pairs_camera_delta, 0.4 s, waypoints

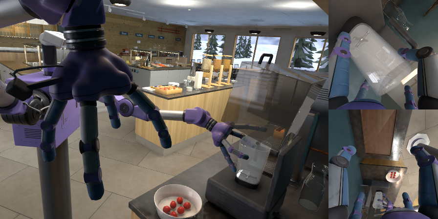R -106 70 404, 8 92 38, -8 -37 93, 195, tips 0 -110 179, 109 0 179, 0 109 179, -109 0 179. L 373 181 947, 74 54 -39, 57 -20 80, 114, tips 0 68 179, 124 0 174, 0 -65 179, -121 0 175. Camera 700, 8 -95 -29

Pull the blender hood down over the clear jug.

R: position x=+59 y=+1 z=+5 rotation rx=+6.3 ry=-1.6 rz=-15.3 index index_x=+0 index_y=+0 index_z=+0 ring ring_x=+0 ring_y=+0 ring_z=+0 | L: position x=-20 y=-21 z=+17 rotation rx=-1.4 ry=+3.2 rz=+4.2 grip=+23 thumb thumb_x=+0 thumb_y=+9 thumb_z=+0 index index_x=+18 index_y=+0 index_z=-13 middle middle_x=+0 middle_y=-13 middle_z=+0 ring ring_x=-22 ring_y=+0 ring_z=-15
